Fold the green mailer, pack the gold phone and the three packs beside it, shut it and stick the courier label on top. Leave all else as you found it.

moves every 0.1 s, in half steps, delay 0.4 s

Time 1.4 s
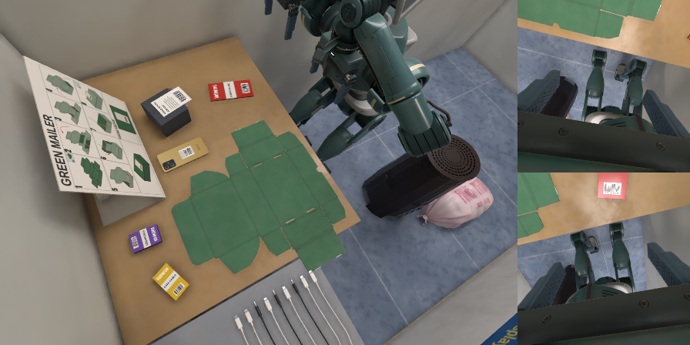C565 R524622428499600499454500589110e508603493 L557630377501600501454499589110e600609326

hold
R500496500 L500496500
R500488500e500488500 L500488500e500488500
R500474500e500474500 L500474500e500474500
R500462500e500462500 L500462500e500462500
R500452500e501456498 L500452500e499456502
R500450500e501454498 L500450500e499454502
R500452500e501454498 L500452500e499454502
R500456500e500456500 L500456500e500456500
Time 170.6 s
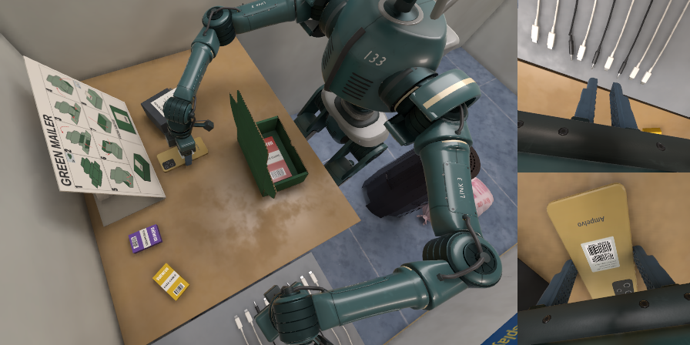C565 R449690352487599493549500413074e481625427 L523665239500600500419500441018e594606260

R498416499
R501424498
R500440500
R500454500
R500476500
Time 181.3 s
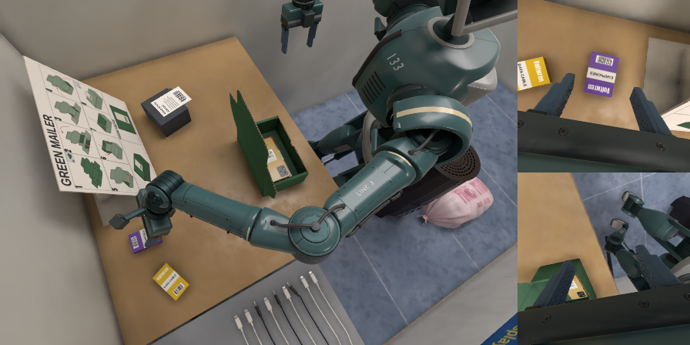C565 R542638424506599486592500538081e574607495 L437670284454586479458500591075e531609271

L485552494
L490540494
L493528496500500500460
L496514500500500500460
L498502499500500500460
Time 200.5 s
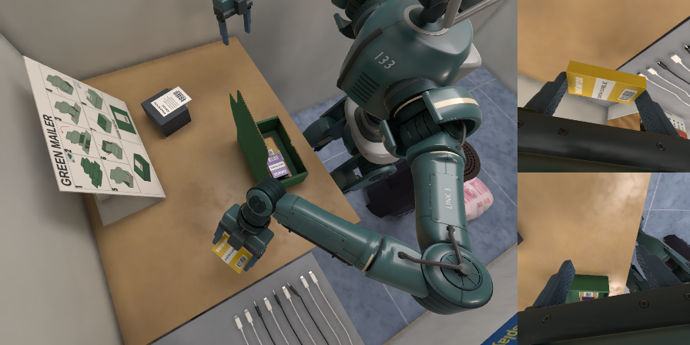C565 R493639432511599489572500569081e533608494 L498660266470587461579500439088e579594253

B468493553
L499500502498500499500 B476496540
B487498522
hold
hold
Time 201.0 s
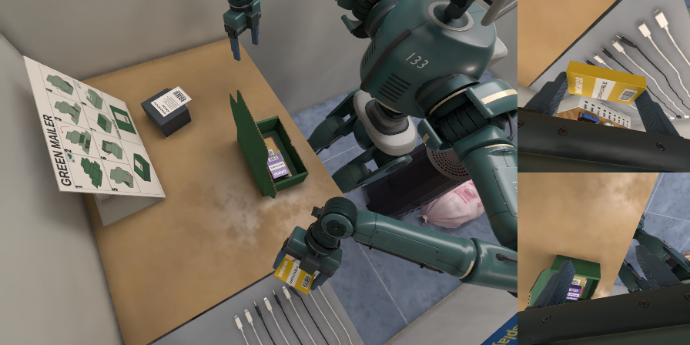C565 R502638417512599491558500581081e529608486 L538660254477587456589500454088e615594255

hold
hold
hold
hold
L499500506500504500500
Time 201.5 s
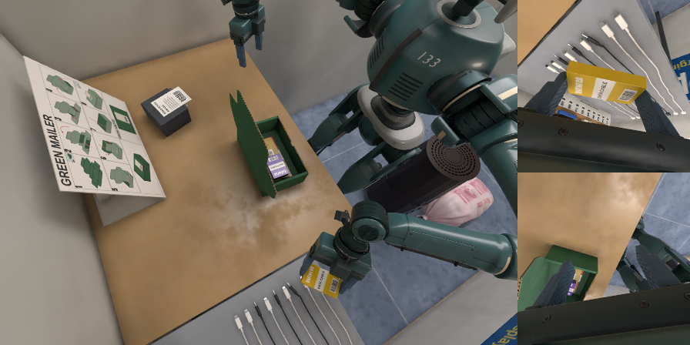C565 R505639412513599492554500584081e528608482 L549660252480587454591499459088e630594258

L494500531500518500500
L487500559500536500500
L482502586500552500500
L478504605500564500500
L476504613500568500500e493492501
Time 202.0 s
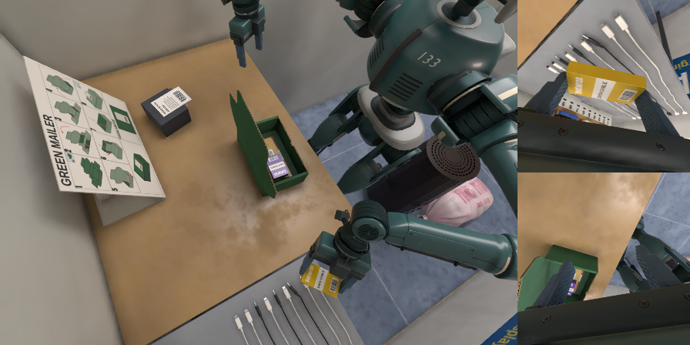C565 R505638412513599492554500584081e528608482 L549660255477587455589500455088e631594258

L477502615500570500500e485488503
L479502616500570500500e480490503
L482504618501570498500e469492506
L482504618501568498500e458490509
L480504617500568500500e453490510
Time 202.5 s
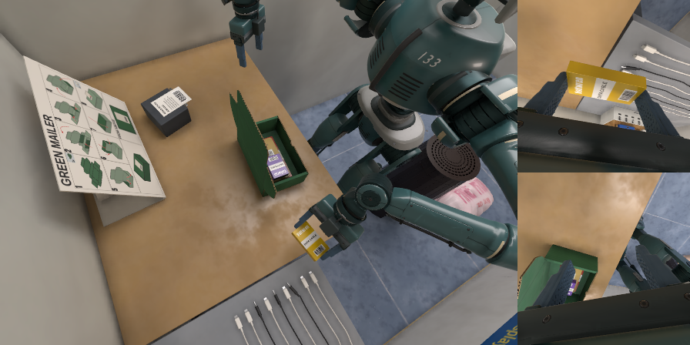C565 R505638412513599492554500584081e528608482 L544660279459586471556500417088e630594258

L478504618500570500500e444488514
L479502616501570498500e435484521
L479502616501568498500e432486524
L479504616500568500500e425490531
L479504616502568501500e421494538
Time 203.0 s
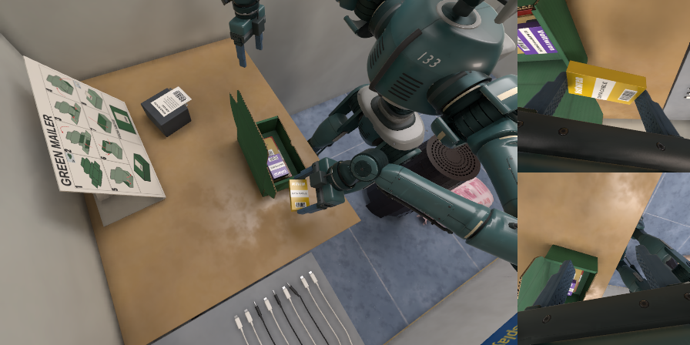C565 R505639412513599492554500584081e528608482 L539661310450587502495499400088e621591260

L480502615501568498500
L479504612501568498500
L475506605500566500500
L462514577502554501500
L450520545502538501500
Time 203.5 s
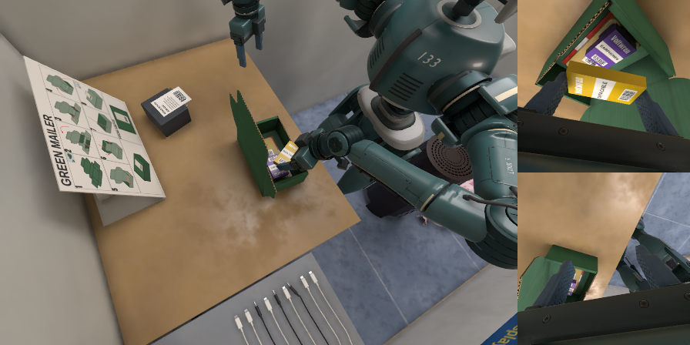C565 R505638412513599492554500584081e528608482 L534662345464587534432500427088e597588271

L451522514502520501500
L460518494499508502500
L477510492
L493504496
hold
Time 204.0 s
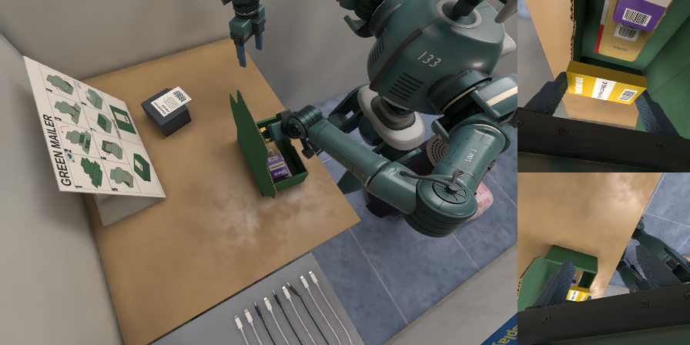C565 R505639412513599492554500584081e528608482 L523666362481586546408501461088e581597282

hold
hold
hold
L498500499
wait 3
L497526496
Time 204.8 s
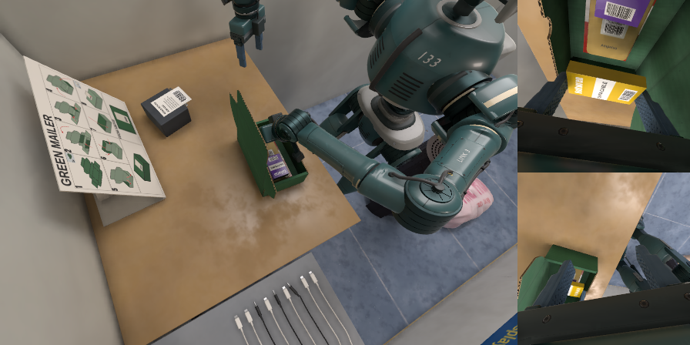C565 R505638412513599492554500584081e528608482 L521668361481587546408500462088e580598283

L497554494
L497570496
L498568499e491532509
L501556498e494522506
L500540500500500500510
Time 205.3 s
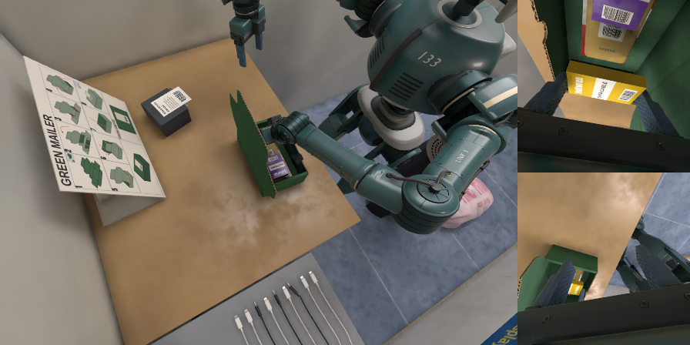C565 R505638412513599492554500584081e528608482 L520671360481587546408500462088e580600283

L500520500500500500509
L500506500
hold
hold
hold
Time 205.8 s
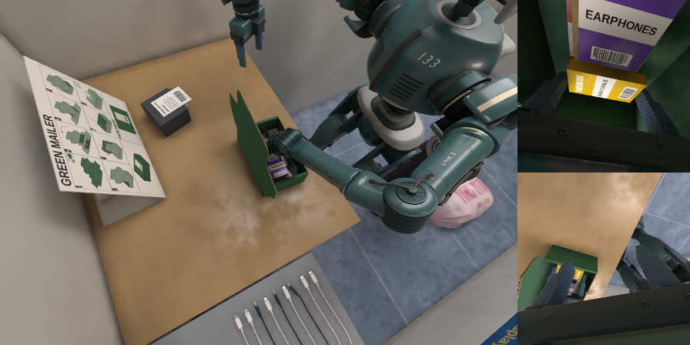C565 R505638412513599492554500584081e528608482 L520686360481587546407500462097e578608285

R514510478502508501460 L500472500
R533522454503518502460 L502444501
R546532434504524505460 L508420502
R551536425506528506460 L519412504500500500460
R555538423506530506463 L543420501502500501460
R557538419506530506500 L563442489504500500460
R557538418506530506500 L559462455506500501460e568480444
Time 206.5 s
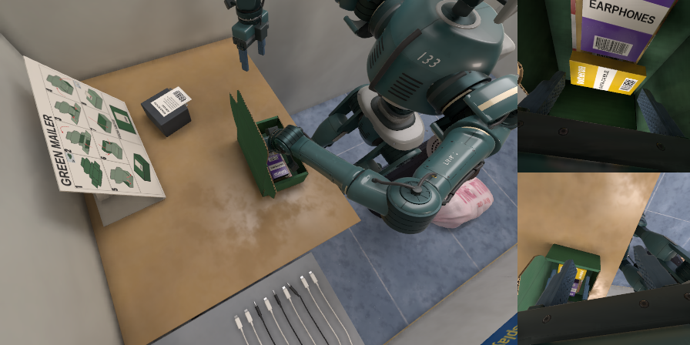C565 R509641406511599492561499579067e525610477 L520678360481587546408500462097e579603283

R557538419506530506500 L545476420510500503460e587500434
R555540418504532505500 L532484401511502504460
R556540421504530505500 L527488398510502503460
R547542432505526503500 L527486398510500503460
R536544447503522502500 L527486398510500503466
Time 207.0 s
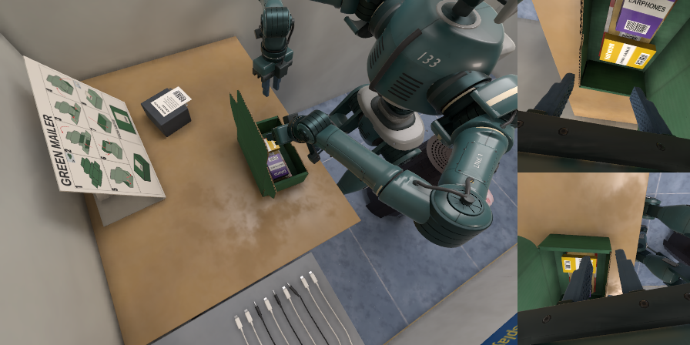C565 R522651387505600496578499562027e519612462 L531662356480585548408500462070e589595275

R524544470501514503500 L527488398510500503500
R511538485 L526488400510500503500
R503524495 L523486401510502503500
R500508500500500500500 L512486401511502504500e551504494
Re499494502 L477490414511500504500
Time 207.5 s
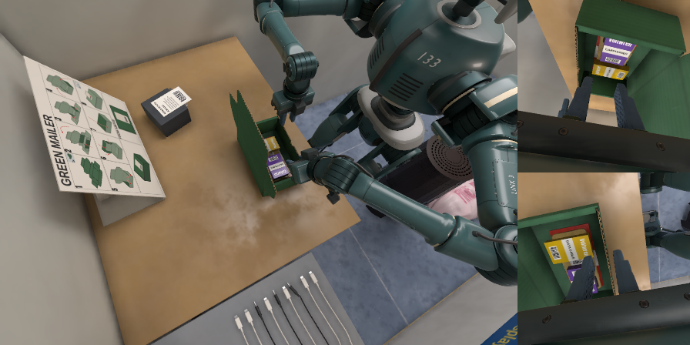C565 R536663367501600500592499539026e517619439 L540658327476579557408500462021e620602259

L443494434508500502500
L427498455503500502500
L426500468502500501500
L440500476
L454500484
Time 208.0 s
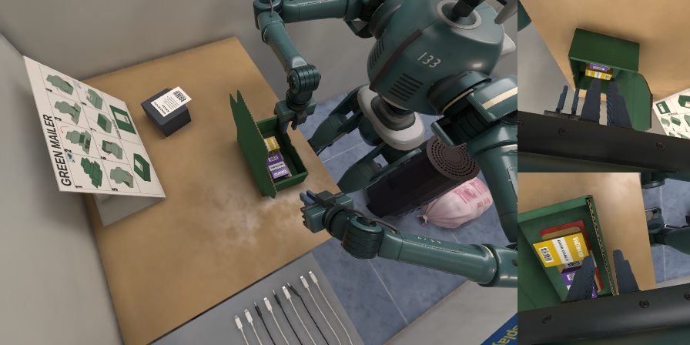C565 R537667366500600500592500538026e517619438 L540654301473572564408500462009e626604258

L475502491
L492500498
hold
hold
R500526500 L473502499
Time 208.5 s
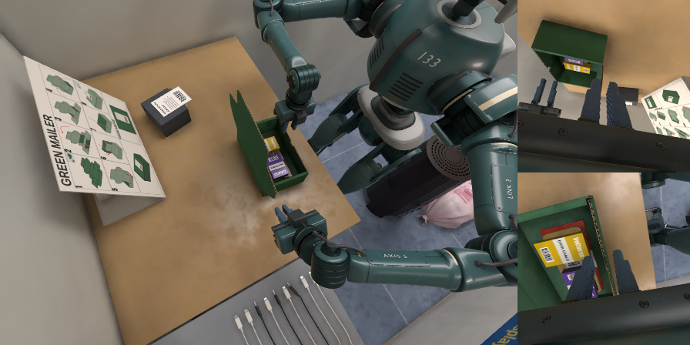C565 R537667366500600500592500538026e517619438 L524655294473571566407500462009e612606261

R501552498 L449506501
R500558500 L451506526
R502546501500500500474 L474504547
R502526501 L501502547
L521502532500500500514
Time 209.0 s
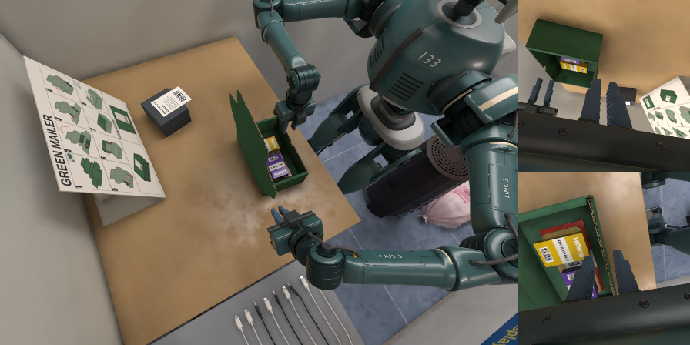C565 R537671366500600500592500538026e517622438 L520655294473571565408500462009e607606263

L523500520
L520498518500500500525
L516500525
R500500500 L512500532500500500521
L506498538
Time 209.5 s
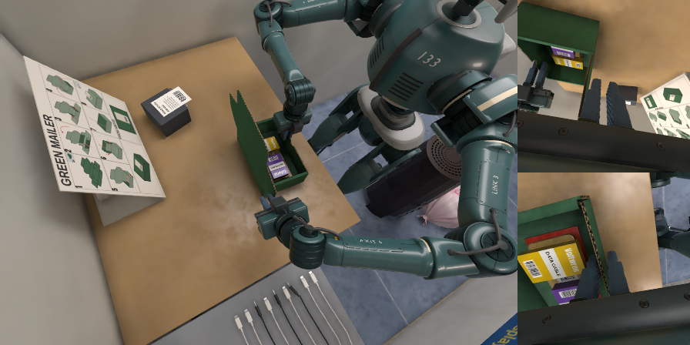C565 R537679366500600500592500538004e518625439 L518656303473571565407500462017e607606263

L499494543502500501510e494490503
L493490549
L490486547500500500494
L486480545
L483476543502500501485
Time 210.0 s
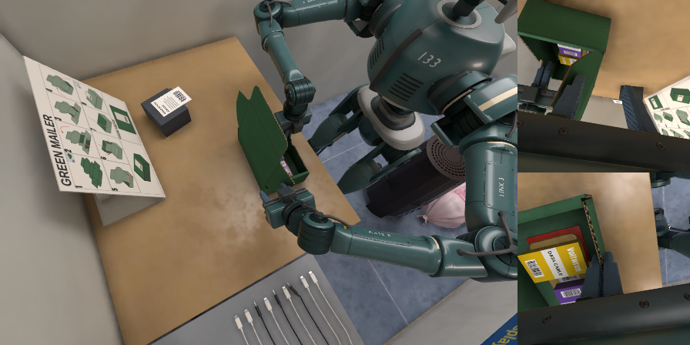C565 R537679366500600500592500538003e518625439 L521656309473571565408500462051e609606262

L484474537
L486478529504500500483
L488486518518500508500
L491496509535500515500
L495502502543500517500
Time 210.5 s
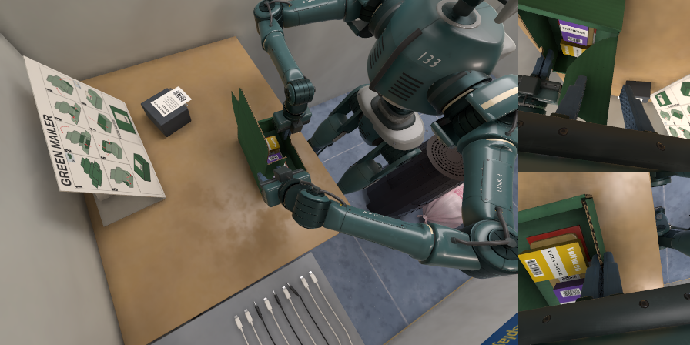C565 R537679366499600500593500537003e518625439 L518651322473571565407500462038e603602265

L494502499541500516485
L490502497525500512500
L488504493509498505492
L490502494502498501495
hold
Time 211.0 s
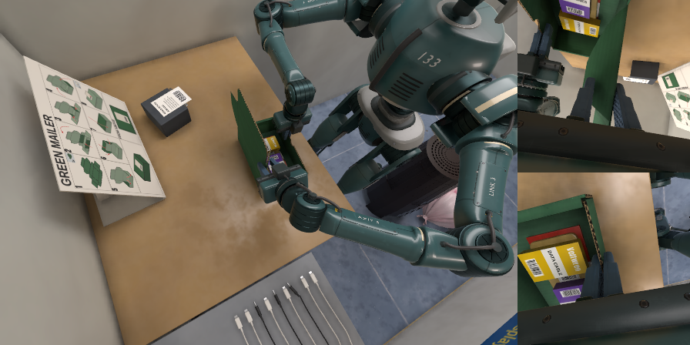C565 R537679366499600501593500537003e518625438 L515649325468550581407500462021e606614264

hold
hold
hold
hold
hold
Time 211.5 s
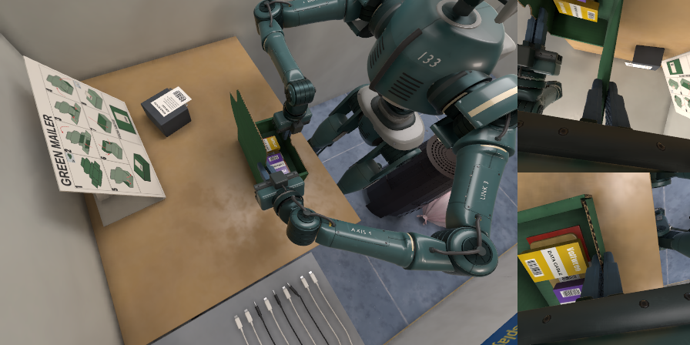C565 R537679366499600500593500538003e518625438 L514649324466542584407500463006e605616265

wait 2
L499502502499500502504
L503502504499500502524
L510500508
L517500507500500500529e516490493
L521500503
L523500492500500500509
L525500468
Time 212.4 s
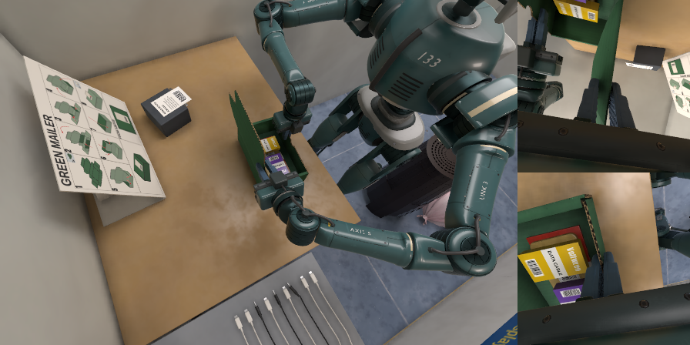C565 R537679366499600500593500538003e518625438 L514649324466542584407500463024e606616264

L528500445498500499479
L537500425495500497500
R500500500500500500519 L547500423487500495500
L555498462465502485500
R500496500 L559498513443502475500
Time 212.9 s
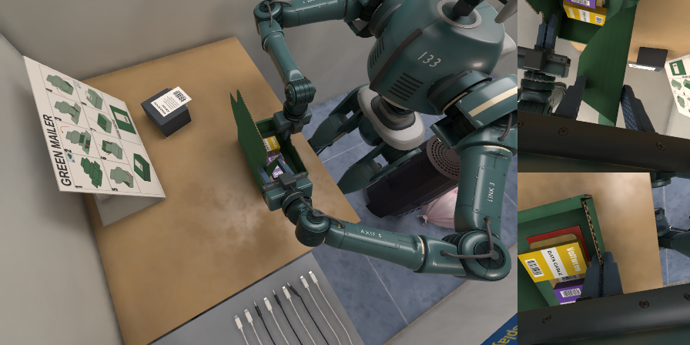C565 R537679366499600500593500538003e518625438 L520649321466542584407500463042e612615261

R501472503 L556500547432500474500
R498442503498500499488 L552506559431498473500e468422512
R488424509493502496500 L542522569436498476500e435426526
R472422521486502492500 L531538577442498477500
R451442539473502487500 L519554581452500480500
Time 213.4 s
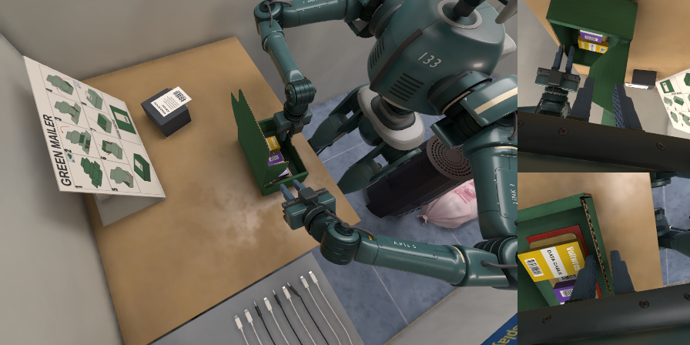C565 R537679366499600500593500538022e518625438 L532649311473564572407501464026e621607259

R430466552460500485500 L510560581460500485500
R420482561457500483500 L506556575468500487500
R420482561457500483500 L507548566472498489500
R419480558455500482500 L505540553477498492500
R417480559455500482500 L504530539483500493500
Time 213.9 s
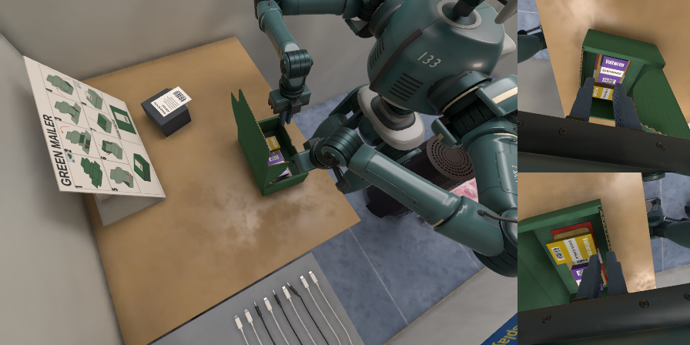C565 R529661372506599485593500537009e519619458 L543658332491597522407500464026e597589270

R412480554459500484500 L502516522
R412480543464500487500 L501506507498500499500
R414486518474500490500
R420494496485500494500
R434498484
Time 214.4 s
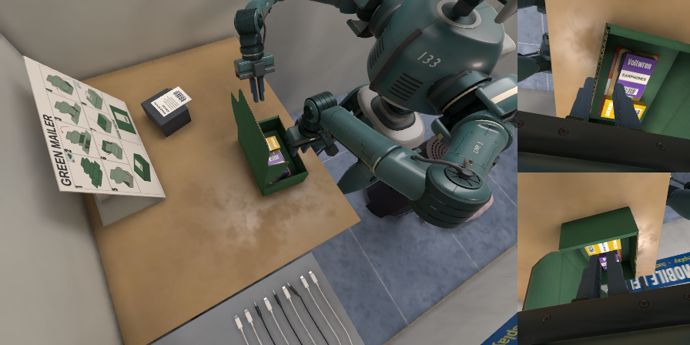C565 R507656388521582447593500537009e531622484 L544669346500600500407500463026e580588285

R454500484
R476502489
hold
hold
hold
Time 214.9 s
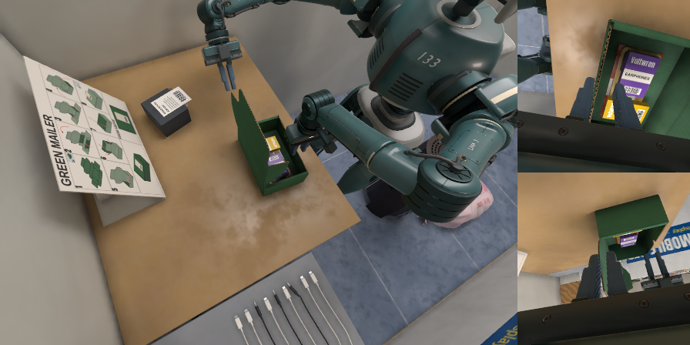C565 R487653391526570434593500537009e527625477 L544669346500600500407500463026e580588286

R482504479 L502526501
R469506457 L505550503e489518508
R488506443500498500500e479498452 L505556503
R517502445 L503544502500498500474
R534500468 L503526502
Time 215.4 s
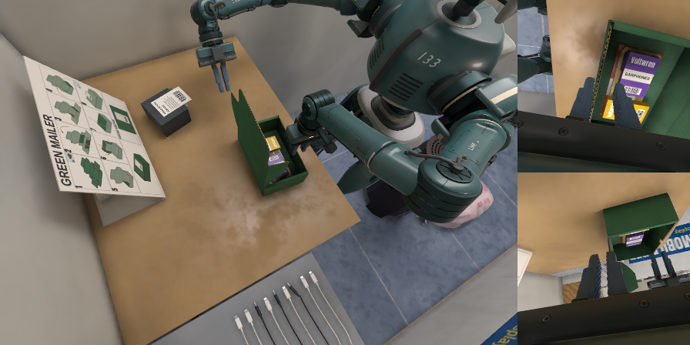C565 R484653388526571434593500537009e526625473 L544671347500600500407500463026e579589286

R537500491500500500515 L501512503
R530500503
R529500502500500500525 L500500500
R529500493
R531498485500500500522
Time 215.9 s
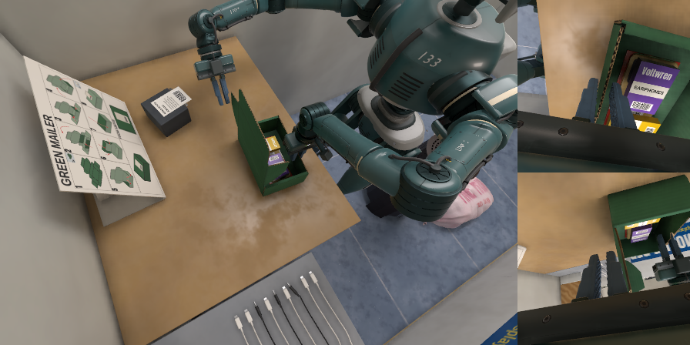C565 R486654378527571435593500538009e523625467 L545681347500600500407500462012e577593287

R532498476
R531496469499500497510
R528492463
R525486459498500499494
R522480457
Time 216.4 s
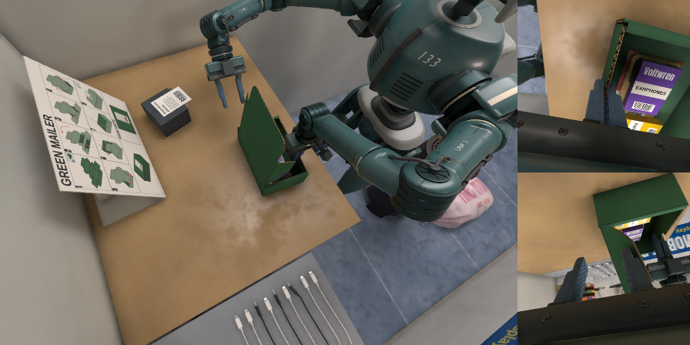C565 R494654376526571435593501538052e525626471 L545681347500600500407500462003e577593287

R518476460500500500488
R515474465
R511478472497500498483
R504488481482500492500
R500498488465500485500
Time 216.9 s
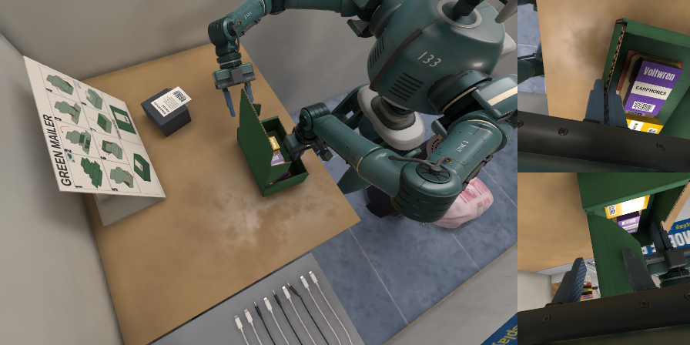C565 R500650366526571435593500538041e523625466 L545681347500600500408500462002e577593287

R497502494457502483500
R496502495459502484490
R491502495475500488490
R490502494490500494491
R491502495498500499492
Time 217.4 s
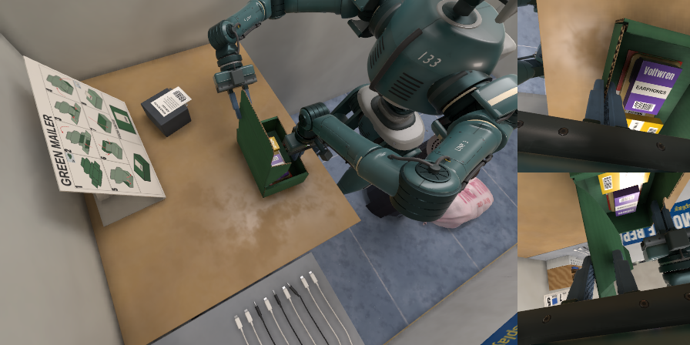C565 R501647362531557424593500538025e523628465 L545681347501600499408500462003e577593287

R495502497500500500493
hold
hold
R500502500
hold
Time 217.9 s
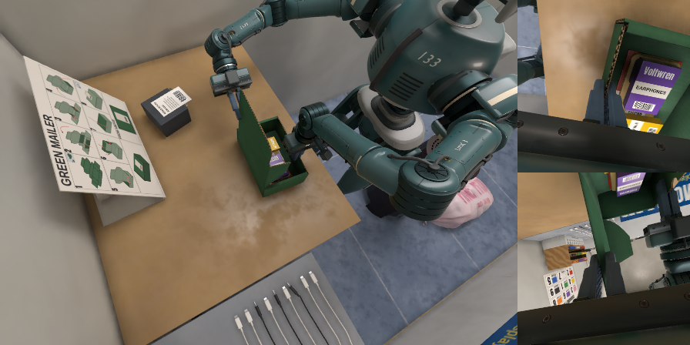C565 R499647360534542416593500538006e526635465 L545681347500600499408500462003e577593287

hold
hold
L499500502502502501519
hold
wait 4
L501486498
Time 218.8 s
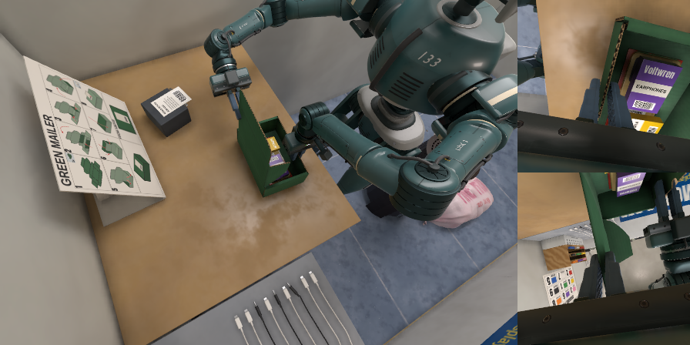C565 R499647360534542416592500538006e526635465 L545681347500600500407500463021e577593287

L500460500
L499432502499500502478
L499412502497500505500
L499400506496500511500
L498394508493500517500
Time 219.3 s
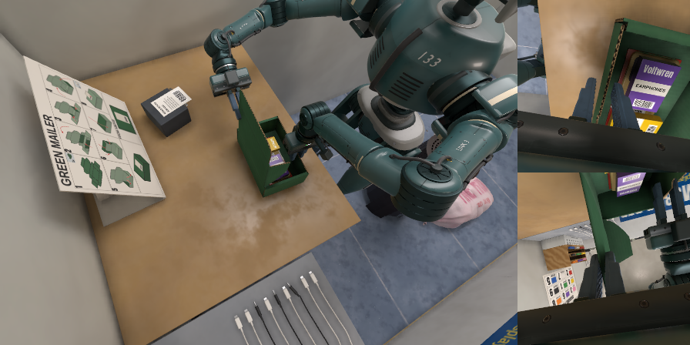C565 R499647360535542416592500538006e526635465 L545679347500600500407500463022e577593287

R502502501500502504500 L497394510491500520500
R509504505497502510500 L496394511490500522500e528430516
R517504507492502518500 L496394511490500522500e529432518
R522506510490502526500 L498394512490500522500e530436519
R525508509488500530500 L499400511490500522500
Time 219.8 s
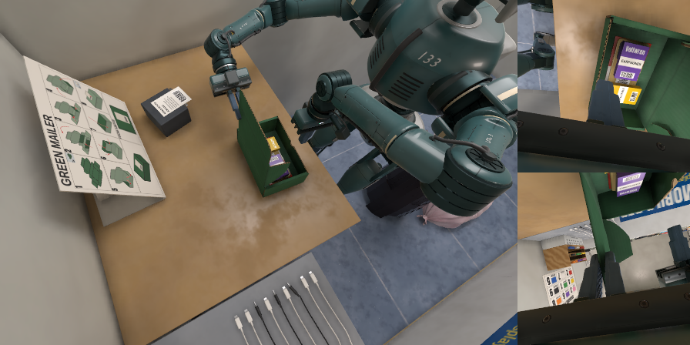C565 R499647360534542416592501538006e526635465 L545654348490599496408489463000e582580286

R526510510487500532500 L498408508491500520500
R528514511486500533500 L489438512493500517500
R530516512487502536500 L473484519495500513500
R528518511487502536500e528504541 L458522527495500513500
R526518510486500533500e528504536 L448540531494500515500
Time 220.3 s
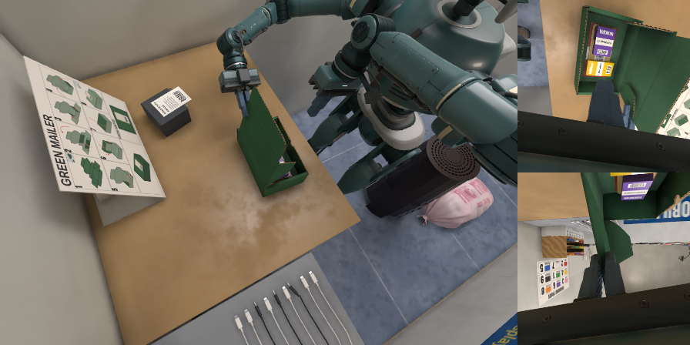C565 R505648363524541412589526536006e531638474 L544624351468594487413465465000e592560291

R525520509486500533500 L452544528494500515500
R523522508487500532500 L468550521496500511500
R519520506489500528500 L482550511
R513516505490500522500 L494542503
R510512503494500515500 L498528499
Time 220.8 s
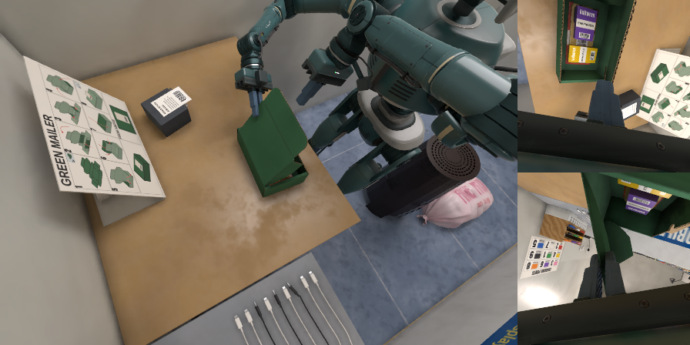C565 R512652366511535407576558531006e539640484 L534627358456588482418452467000e585560301

hold
L500504500
hold
L500500500
L508504502
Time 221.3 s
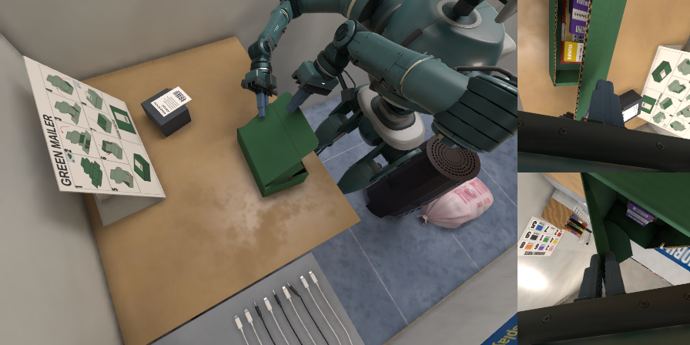C565 R515655367506530405564572527006e543642488 L532636360454587481420450468000e580563303

L521512503
L531526506500498500500e499496511
L534538510
L528550511500500500500
L518562508
L504566500
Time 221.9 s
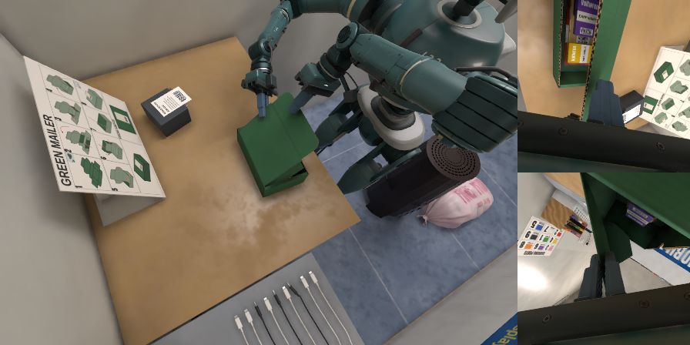C565 R515655367506530405564572527006e543642488 L536639360454587481420450467000e580563304

L488562493
R498494499498502499500 L476550489
L473536487
L473526487
L473522487
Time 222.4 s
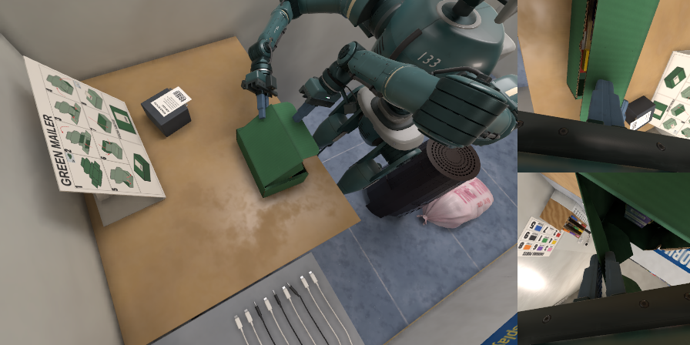C565 R515656367506530405564572527007e543642488 L538653362453586481420450467000e575568308

L478514490
L488510493
hold
hold
hold
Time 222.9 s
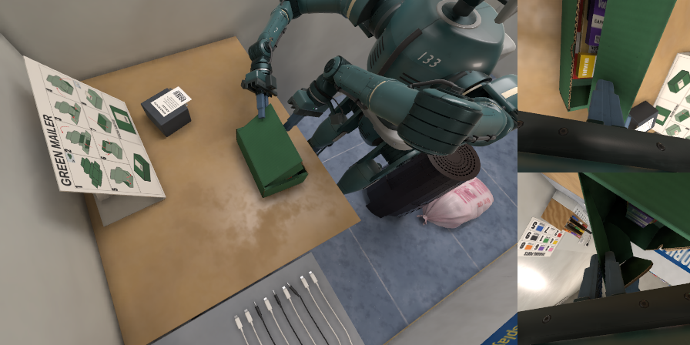C565 R515655367505530405564572526006e543642488 L533659359454587481420450467000e573573307

R510508503495500509500 L502516501
R516516504491498520500 L505528503
R518522505487498527500 L508536502
R518526505486500529500 L506538501e487518511
R516526504489500528500 L503536502e488516514
R513526505490498526500 L502530501
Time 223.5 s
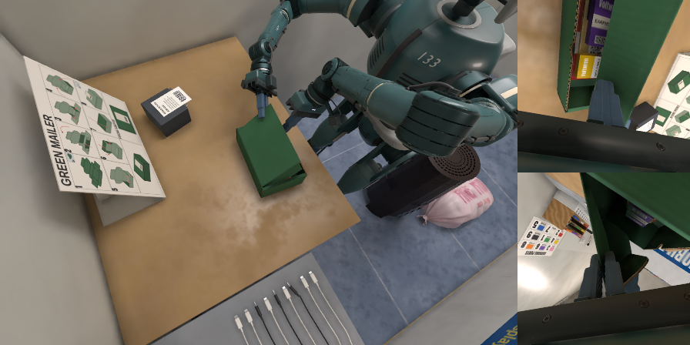C565 R516656367503528404560576524006e545643489 L533661359454587481420450467000e572574307

R511524504490498522500 L500520500
R511524501492498518500 L501506498
R508518502496498511500 L511472497499500502500
L521442496499502502500
L512434486
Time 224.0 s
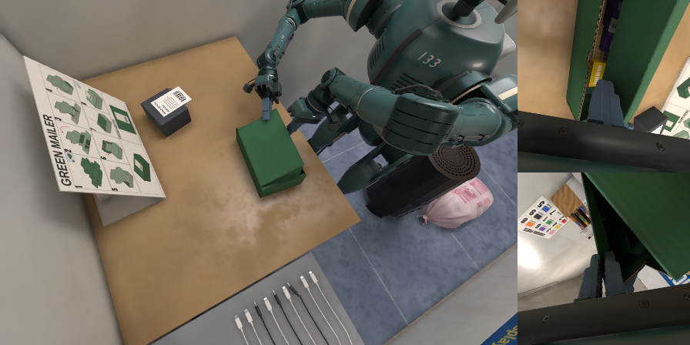C565 R519662369498518402539591516006e555652490 L535669360454587481419451467000e569578310

L495446476
R504508500503500499490 L471476466
L456504464
R502506501 L465518476e500510488
L485518489
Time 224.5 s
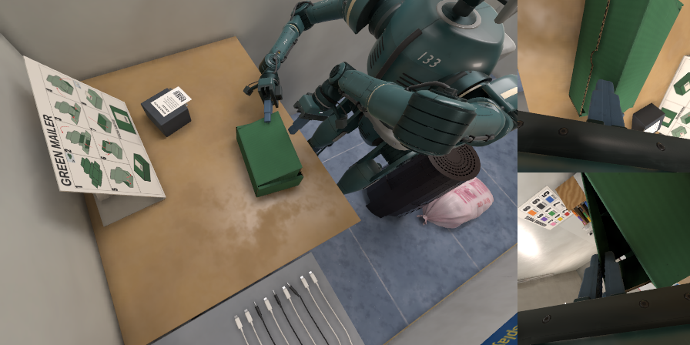C565 R520664369497514401532594513006e557654490 L538660358454587482419450468000e574571305

L498512499
hold
hold
R502508501501498498510
R503510502501498498515
